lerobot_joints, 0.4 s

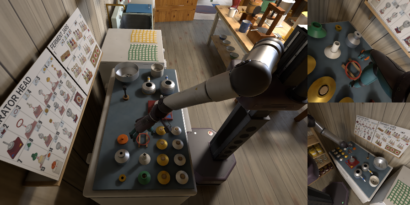R joints -49 78 -40 94 -39 -31 76, 583 192 51, 1 1 -100, 95 30 1, 86, tips 15 -4 124, 23 97 125, 6 97 125, -10 40 66, -22 39 59. Torso joints 883. Base. Camera 562 585 801, -4 -64 -77, -100 1 4
{"j1.pos": -49.4, "j2.pos": 77.6, "j3.pos": -40.1, "j4.pos": 93.7, "j5.pos": -39.5, "j6.pos": -30.8, "j7.pos": 75.6, "grip.pos": 90, "thumb_x.pos": 15.0, "thumb_y.pos": -3.7, "thumb_z.pos": 124.1, "index_x.pos": 23.5, "index_y.pos": 97.2, "index_z.pos": 125.0, "middle_x.pos": 6.0, "middle_y.pos": 97.3, "middle_z.pos": 125.3, "ring_x.pos": -9.9, "ring_y.pos": 40.4, "ring_z.pos": 65.9, "little_x.pos": -21.6, "little_y.pos": 39.2, "little_z.pos": 59.4, "t1.pos": 883.1, "forward.pos": 0.0, "left.pos": 0.0, "turn_left.pos": 0.0}

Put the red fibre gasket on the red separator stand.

{"j1.pos": -49.9, "j2.pos": 81.4, "j3.pos": -40.5, "j4.pos": 91.7, "j5.pos": -36.6, "j6.pos": -31.5, "j7.pos": 75.6, "grip.pos": 89, "thumb_x.pos": 15.2, "thumb_y.pos": -3.7, "thumb_z.pos": 123.9, "index_x.pos": 23.4, "index_y.pos": 97.3, "index_z.pos": 125.0, "middle_x.pos": 6.0, "middle_y.pos": 97.5, "middle_z.pos": 125.3, "ring_x.pos": -9.9, "ring_y.pos": 40.4, "ring_z.pos": 66.0, "little_x.pos": -21.4, "little_y.pos": 39.2, "little_z.pos": 59.5, "t1.pos": 882.5, "forward.pos": -0.1, "left.pos": 0.2, "turn_left.pos": 0.0}
